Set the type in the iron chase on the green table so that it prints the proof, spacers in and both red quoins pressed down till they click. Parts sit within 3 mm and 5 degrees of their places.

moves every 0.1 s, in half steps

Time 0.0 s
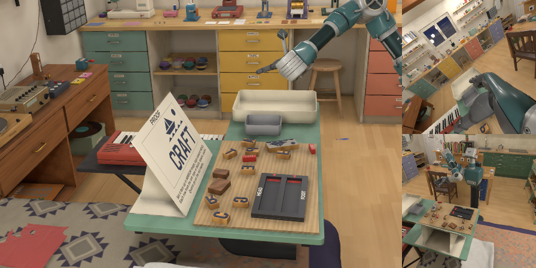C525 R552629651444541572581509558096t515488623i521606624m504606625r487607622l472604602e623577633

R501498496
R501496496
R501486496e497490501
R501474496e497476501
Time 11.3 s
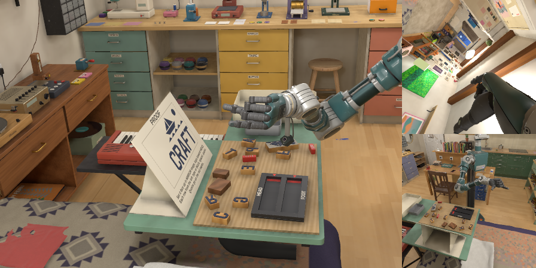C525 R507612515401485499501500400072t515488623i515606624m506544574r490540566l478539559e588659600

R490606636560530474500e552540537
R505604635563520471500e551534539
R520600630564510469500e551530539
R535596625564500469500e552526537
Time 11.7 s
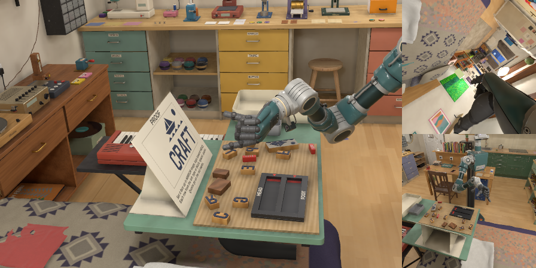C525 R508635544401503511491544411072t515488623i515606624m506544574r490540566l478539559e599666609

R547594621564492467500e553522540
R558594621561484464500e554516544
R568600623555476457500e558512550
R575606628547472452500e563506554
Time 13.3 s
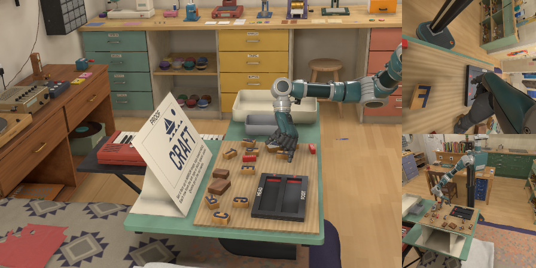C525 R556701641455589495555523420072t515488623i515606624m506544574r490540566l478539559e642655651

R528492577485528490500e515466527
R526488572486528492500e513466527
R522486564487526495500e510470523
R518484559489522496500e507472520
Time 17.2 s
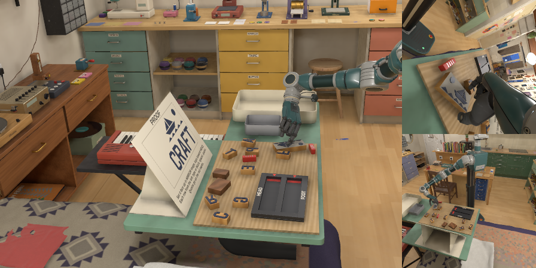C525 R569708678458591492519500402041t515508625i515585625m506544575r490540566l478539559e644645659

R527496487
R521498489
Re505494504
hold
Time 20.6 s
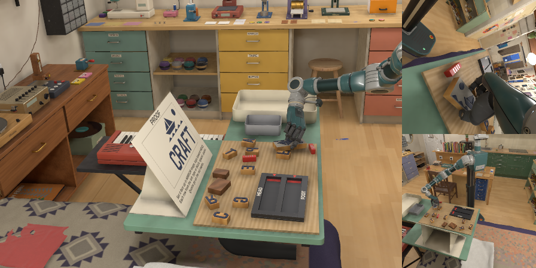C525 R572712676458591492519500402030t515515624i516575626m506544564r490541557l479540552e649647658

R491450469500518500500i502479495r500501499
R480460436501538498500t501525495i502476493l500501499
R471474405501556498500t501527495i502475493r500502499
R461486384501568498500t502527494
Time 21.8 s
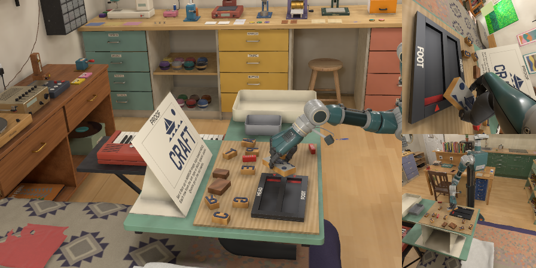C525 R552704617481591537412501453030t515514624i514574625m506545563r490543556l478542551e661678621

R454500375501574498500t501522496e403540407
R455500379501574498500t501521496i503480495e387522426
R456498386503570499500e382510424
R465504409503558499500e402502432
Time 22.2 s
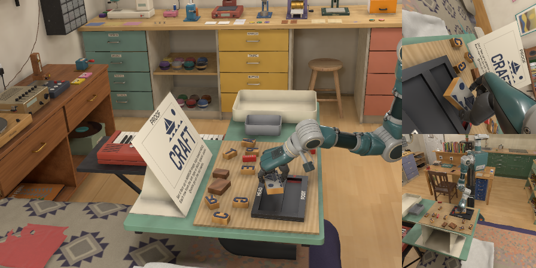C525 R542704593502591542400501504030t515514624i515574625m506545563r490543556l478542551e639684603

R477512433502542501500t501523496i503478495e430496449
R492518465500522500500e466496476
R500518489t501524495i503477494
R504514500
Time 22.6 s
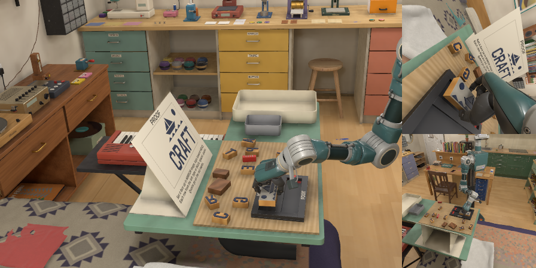C525 R539707584510591541403500524030t515514624i515574625m506545563r490543556l478542551e630683596

hold
R503500499
Rt501523496i503478494
hold
hold
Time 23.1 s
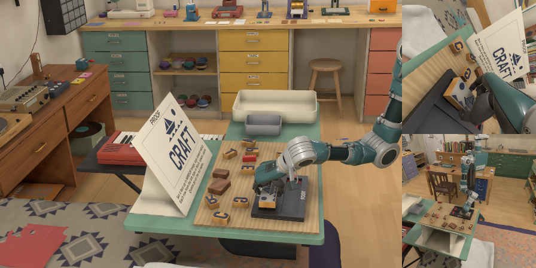C525 R539708584510591541403500524030t515514624i515574625m506545563r490543556l478542551e630683596

R504496501
R503496503
Rt501524495i504477494
Rt501525495
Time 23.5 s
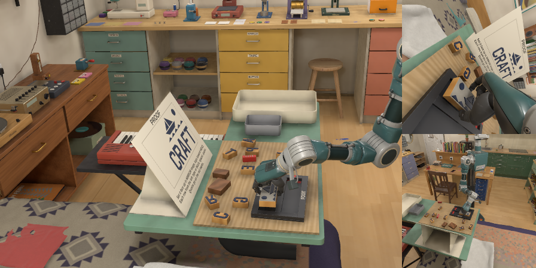C525 R539708584510591541403500524030t515514624i516574625m506545563r490543556l478542551e630683596

hold
R504498500t501526495i502475493
R504500500t502527494i502474492
R503504503500504500500
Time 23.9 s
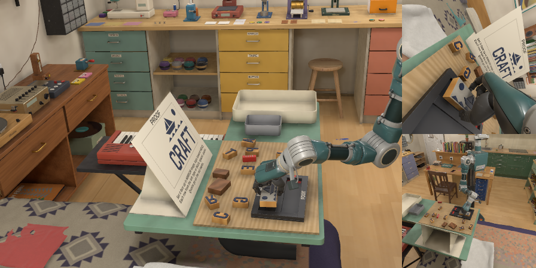C525 R539708584510591541403500524030t514514624i516574625m506545563r490543556l478542551e630683596

R502508505i503475493e493498508
R500508504502504501500i502475493e493498512
R500508504502504501500e495498509
R502506501t503526495i502476493
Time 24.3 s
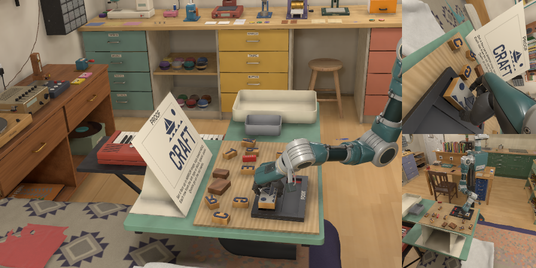C525 R539711586511590541404500527030t515514624i514574625m506545563r490543556l478542551e630683598

R503506499t503525495i504477494
R503506497t502524496i503478495
R504506495t501523496
R502502494
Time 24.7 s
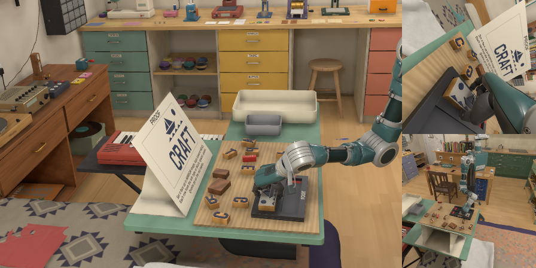C525 R539712585511590541404500527030t514515624i515574625m506545563r490543556l478542551e630683597

R500500494t502521496i503479495
R502500494t503520497i503480496
hold
Ri502480495
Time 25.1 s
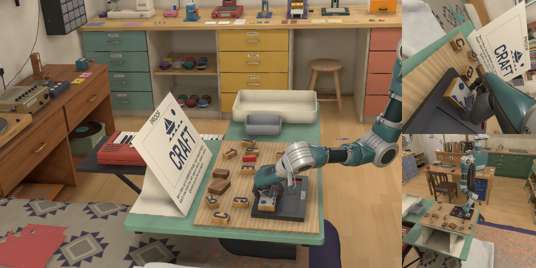C525 R539712585511590541404500527030t515514624i515574626m506545563r490543556l478542551e630683597

hold
hold
R503500499t502514499i502487498
Rt500503500i500497500
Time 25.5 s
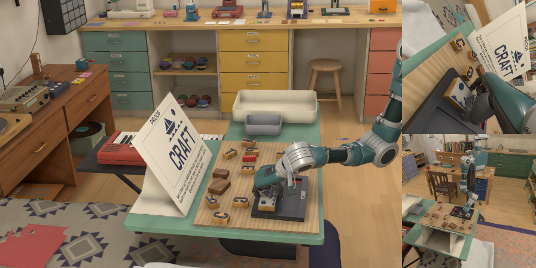C525 R539712584511590541404500527031t515514625i515574625m506545563r490543556l478542551e630683597

Rt500499500i500501500
Rt500499500i500502500
Rt500499500i500502500
R502500501t500498500i500503500
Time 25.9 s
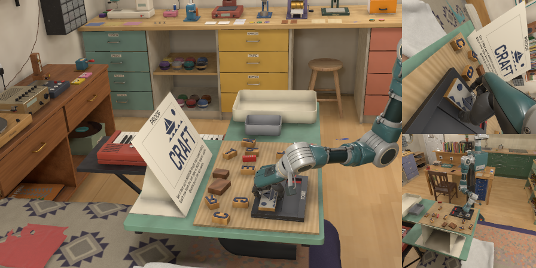C525 R539712584511591541404500527034t515511625i514576625m506545563r490543556l478542551e630683597

Rt500496499i501507500m500499503r500499502l500499501
Rt500498500i501508500m500499507r500497503l501497503
Rt500501500i501507500m500499508r500498506l501498505
Ri501505500m500500506r500499504
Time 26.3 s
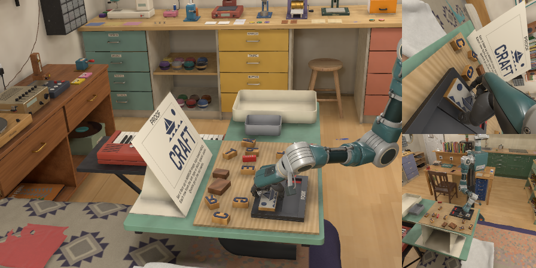C525 R539712584511591541404500527038t515510625i515583625m506543570r490540561l479539555e630683597

Rm500500505l500500502
Ri501502500r500500502l500500502
Ri501501500r500500502
Rr500500502
Ri500500501r500500502l500500502
R503498499t500497500i500503501r500500502
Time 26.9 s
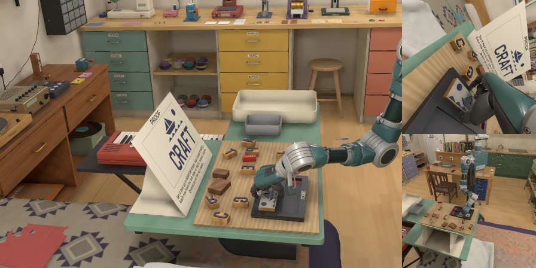C525 R539712584511591541404500527038t515511624i515584625m506543574r490540564l478539558e630683597

R503488499r500500502
R501476503498502499500l501500501
R499462508497506501500i500500499
R496458522493514502500i500498499
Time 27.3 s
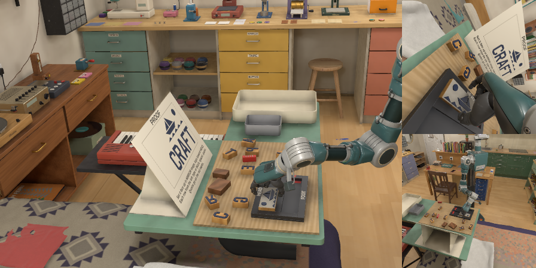C525 R539708585512591540404500529042t515508625i515587626m506543574r490540566l479539559e628683596

R487466549485532505500
R480480574479550509500
R478492590477564515500
R476496596476568518500
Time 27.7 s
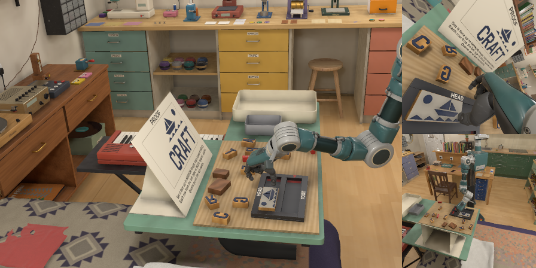C525 R535703598515596522419500558041t515508624i515585625m506543574r490540566l479539560e625682594

R477498598479570522500
R477498598482570523500e471490497
R479500599485570527500e470490501
R479498599489570528500e468488498
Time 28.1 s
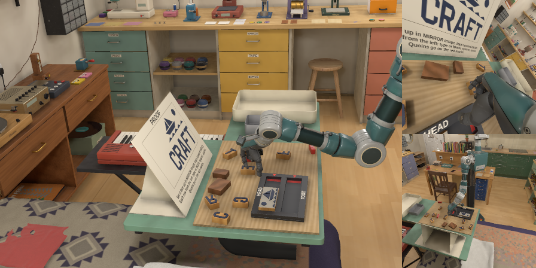C525 R529703619504600502458500591041t515508624i515585625m506543574r490540566l479539560e619680593

R480498595493570529500e465486497
R479498593497570531500
R479500593500570532500
R480500591505570532500
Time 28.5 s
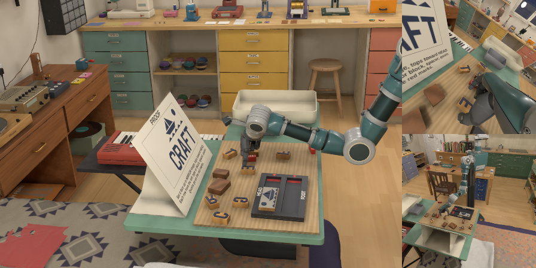C525 R524703639481598501507500600041t515508624i515585625m506543574r490540566l479539560e611677592

R480500591508570529500
R477500588513570528500
R476500585515568527500
R479502576517562524500
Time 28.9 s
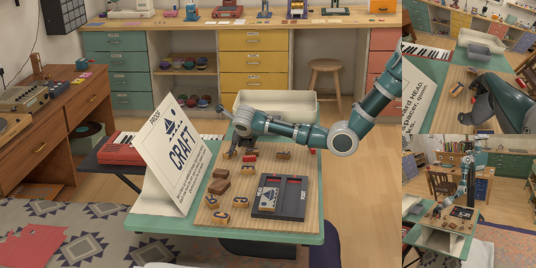C525 R518704659466591522555500584041t515508624i515585625m506543574r490540566l479539560e599670594

R486508559515546517500
R493516536511530511500
R499518514506516507500
R501516503
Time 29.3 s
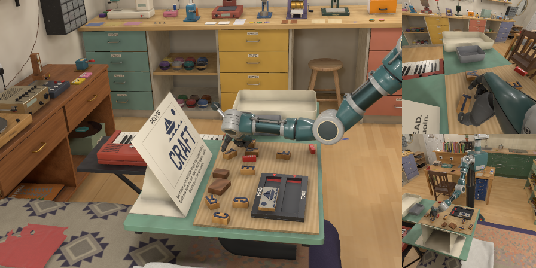C525 R516707669465586538574500567041t515508624i515585625m506543574r490540566l479539560e591662599

R503508499500500500500
hold
hold
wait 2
R502506501
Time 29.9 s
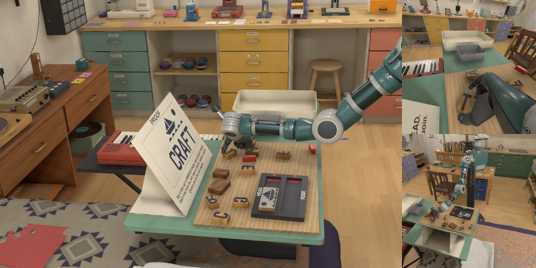C525 R516708669465586538574500567041t515508624i515585625m506543574r490540566l479539560e591662599

R502514501
R502518501
R502516501
R502512501
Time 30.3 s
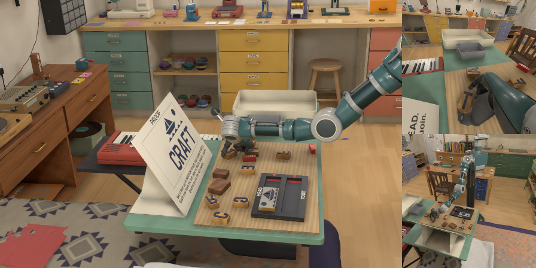C525 R515712669465586538574500568041t515508624i515585625m506543574r490540566l479539560e590661600

R502508501
hold
R504498500
hold
hold
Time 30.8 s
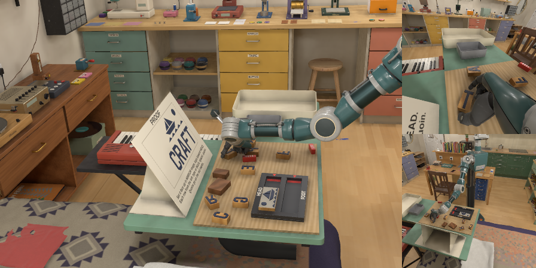C525 R515713669465586538574500568041t515508624i515585625m506543574r490540566l479539560e590661601

hold
hold
hold
R505496498
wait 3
Rt501505500i500494500
Rt501510500i500488500
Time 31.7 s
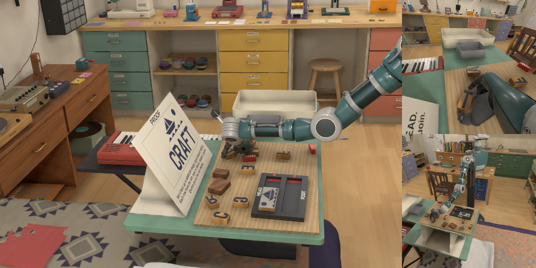C525 R515713669465586538574500568040t515509625i515584625m506543574r490540566l479539560e590661600

Rt500511500i500494500
Rt500503500i500495500
Ri500495500
Rt501508499i501487499m500500498r500500497l500500498
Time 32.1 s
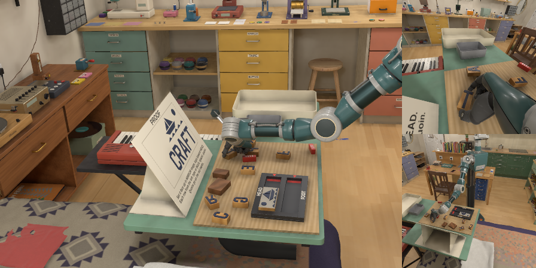C525 R515713669465586538574500568031t515514625i515577625m506543574r490540566l479539560e590661600

Rt501518497i502481496m500500497
Rt501520497m500500497r500500497l501500497
Rt501522496i502479495m500500497r500500497
Rt501522496m500500497r500500497l501501497
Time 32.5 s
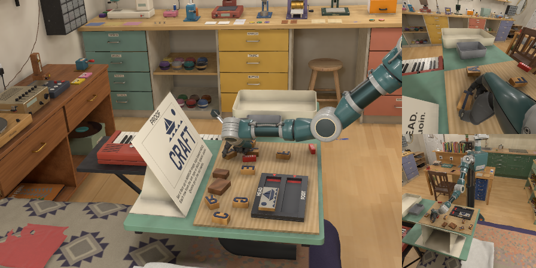C525 R515713669465586538574500568029t515515625i515575625m506544570r490540562l479539556e590661600

Rm500500497r500500497
Rm500500497r500500497l500500498
Rm500500497r500501497l500500498
R504492500
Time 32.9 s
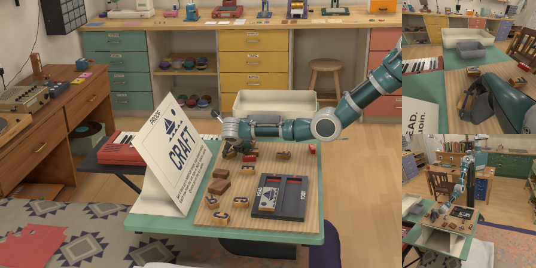C525 R515713669465586538574500568029t515515625i514575625m506544566r490540558l479540553e590661600

R504482500m500500497r500501498l500501498
R506468496500498500500
R508458490500494500500
R515458473500482500500m500501499r499501499l500501499
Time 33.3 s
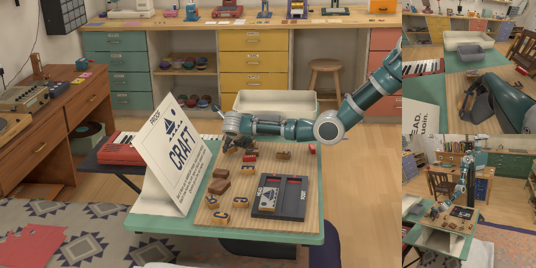C525 R516706668464586537571500570029t515515625i514575625m506544563r490541557l479541552e592663599

R527468448499464502500
R540480425501450503500e599574466
R549488407501440503500t500522496m500501500r500502499e620572472
R552494400502432501500e633562507
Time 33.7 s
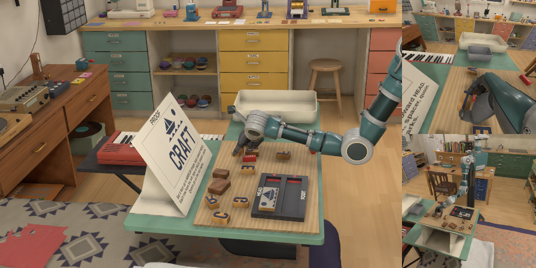C525 R523703650453586521540500592030t515515625i514575625m506545563r490543556l478541551e611677592

R551496397502430501500e640544559
R551500396499428502500e633522588
R550500395497428501500e619504587
R548498392497428501500e601494571
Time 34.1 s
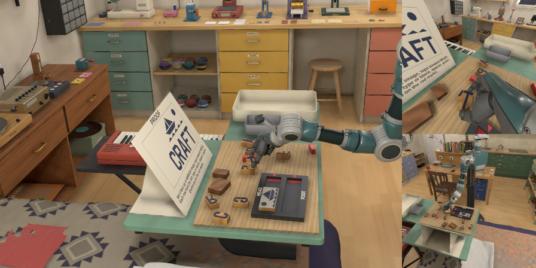C525 R533702627449586495489499599030t514515625i514575625m506545563r490543556l478541551e639683605

R547498391497428501500e586488559
R545498391497428501500e574482557
R544498393499428502500e560476562
R544498393499428502500e544470569
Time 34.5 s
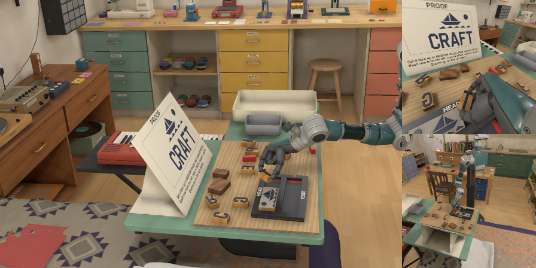C525 R542703603458586471441499581030t514515625i514575625m506545563r490543556l478541551e656680617

R542498392497428501500e526464572
R540498391497428501500e505462575
R539498395497430501500e486462574
R536504409497440501500e473466563
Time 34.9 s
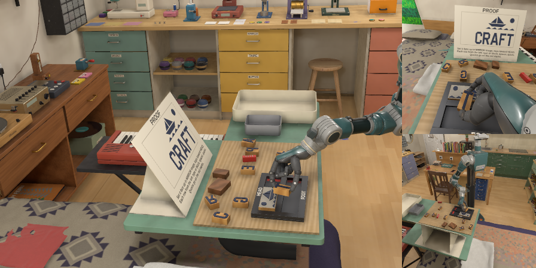C525 R551703580478586453409500542030t514515625i514575625m506545563r490543556l478541551e658673630

R524514432499456502500e474474544
R514526458500472500500e481484522
R505528481e490494509
R502522494e497498503
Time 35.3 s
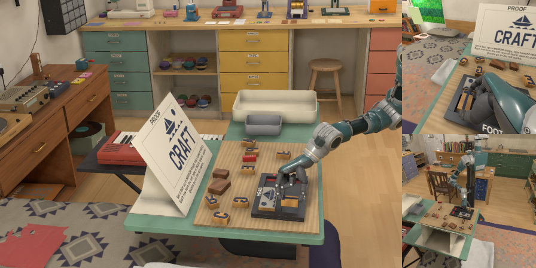C525 R554708572487586451403500526030t514515625i514575625m506545563r490543556l478541551e654670635

Re499500502
hold
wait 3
R501500498
R498502499
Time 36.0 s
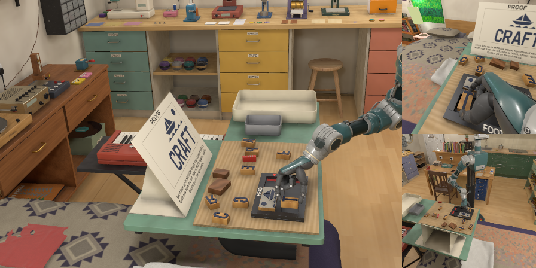C525 R554708572487586450403500526030t514515625i514575625m506545563r490543556l478541551e655670635

hold
hold
hold
R501498496500498500500
R501502492
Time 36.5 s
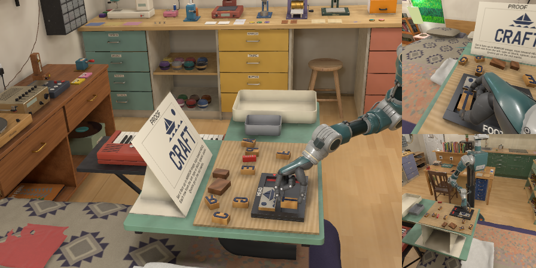C525 R554709572487586450403500526030t514515625i514575625m506545563r490543556l478541551e654670636

R502504490500498500500
R502506488500496500500
R501506492
R501506496
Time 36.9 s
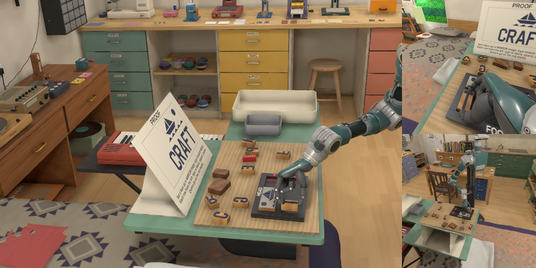C525 R554710570488586450403500523030t514515625i514575625m506545563r490543556l478541551e653670635

R501508498
R501510496
R502508494
R500504494
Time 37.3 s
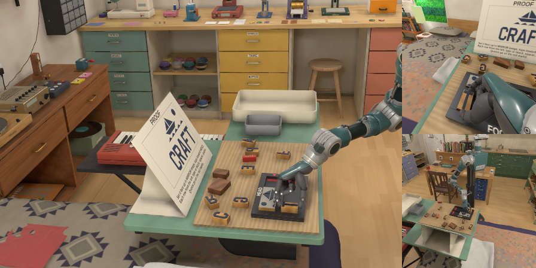C525 R554712570488586450403500524030t514515625i514575625m506545563r490543556l478541551e653671634

R500504494t502521496
R500504494
R501504496
hold
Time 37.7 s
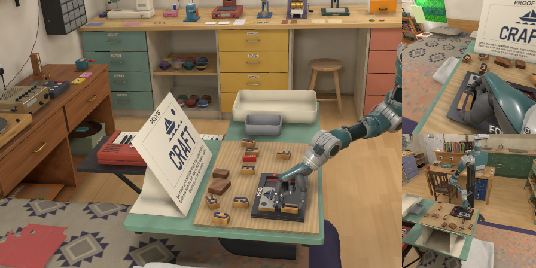C525 R554713569488586450403500524030t514515624i514575625m506545563r490543556l478541551e653672633

hold
Rt502519497i503483497
Rt501508499i501493499
Rt500499500i499500500
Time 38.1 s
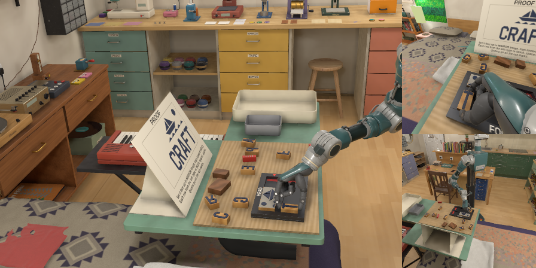C525 R554713569488586450403500524031t515514624i514575625m506545563r490543556l478541551e653672633

Rt500499500i500501500
Rt500499500i500502500
Rt500498500i500502500
Rt500496500i500505500m500500501
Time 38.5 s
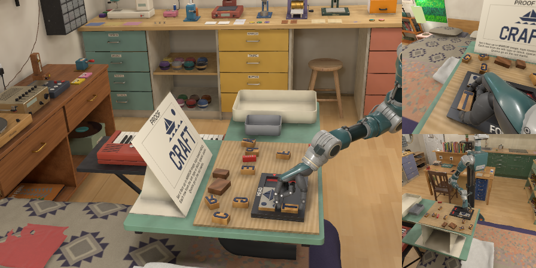C525 R554713569488586450403500524035t514511624i514577625m506545563r490543556l478541551e653672633

Ri500507500m500499505r500499502l501498503
Rt501500500i501507500m500500506r500498506l500498505
Rm500500506r500498504l500499504
Rm500500505r500499506l500500502
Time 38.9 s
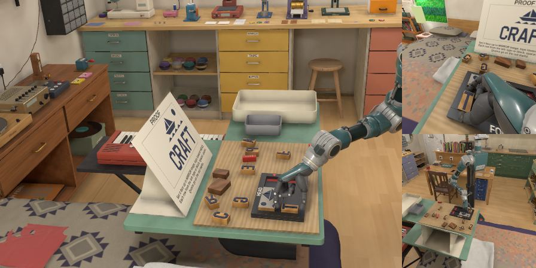C525 R554713569488586450403500524038t515510624i515583625m506545570r490541561l478540555e653672633

Rt500501500i500503500m500499504r500499505l500500502
Rm500499503
Rm500499502r500500502
Rr500500501l501500502
R501498498t500498500i500505500
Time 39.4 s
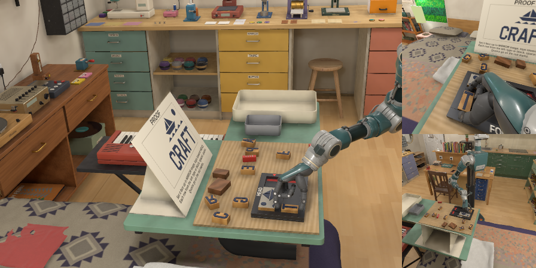C525 R554713569488586450403500524037t515511624i515583625m506543574r490540566l479539558e653672633

R501490498i500506500
R500480500t500498500i500506500l500500501
R500468504502500501500
R501458513504500500500
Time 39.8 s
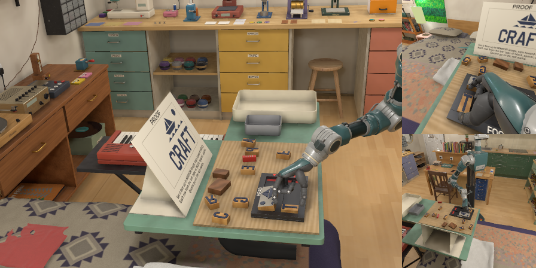C525 R554708570488586451403500524042t515509624i515588625m506543574r490540566l479539559e653671634

R504462540514502497500
R507474569526504493500i500498500
R511486592534504490500i500497500
R513494606539504489500i500497500
